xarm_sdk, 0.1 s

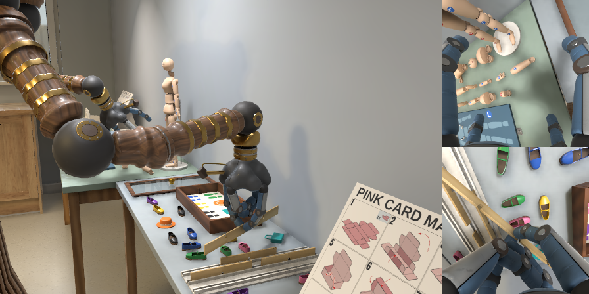R 648 -358 79, 0 1 -100, 83 55 1, 0, tips 0 34 114, 9 0 177, 0 -8 139, -9 0 177. L 448 466 181, 52 35 -78, 45 -89 -10, 195, tips 0 110 179, 110 0 179, 0 -110 179, -110 0 179. Base. Camera 278 -1301 500, 30 93 -21, 95 -31 0
right.set_servo_cartesian([648.5, -358.1, 79.2, 179.7, -0.8, 123.6])
right.set_gripper_position(0)
right.move_thumb(0.0, 34.5, 114.4)
right.move_index(9.0, 0.0, 177.1)
right.move_middle(0.0, -8.0, 138.6)
right.move_ring(-9.0, 0.0, 177.1)
left.set_servo_cartesian([447.7, 466.4, 180.6, -172.6, -38.1, 22.4])
left.set_gripper_position(850)
left.move_thumb(0.0, 109.7, 178.8)
left.move_index(109.8, 0.0, 178.8)
left.move_middle(0.0, -109.8, 178.8)
left.move_ring(-109.8, 0.0, 178.8)
base.move(0.0, 0.0, 0.0)

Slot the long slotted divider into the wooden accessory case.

right.set_servo_cartesian([650.9, -300.9, 82.5, 179.1, -1.0, 134.6])
right.move_thumb(0.0, 33.9, 120.0)
right.move_index(-6.0, 0.0, 167.3)
right.move_middle(0.0, -15.3, 128.0)
right.move_ring(6.0, 0.0, 167.3)
left.set_servo_cartesian([447.5, 466.4, 180.3, -172.6, -38.1, 22.4])
base.move(-0.1, 0.0, 0.0)
